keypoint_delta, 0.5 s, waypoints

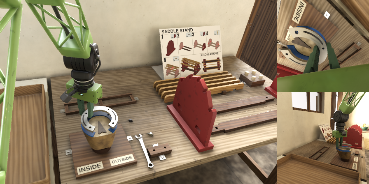R -152 555 621, 0 100 0, -94 0 33, 24. Base. Camera 692, 4 57 82, 100 -7 0

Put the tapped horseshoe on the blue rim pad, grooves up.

R499502501480500506524500490 B500500500
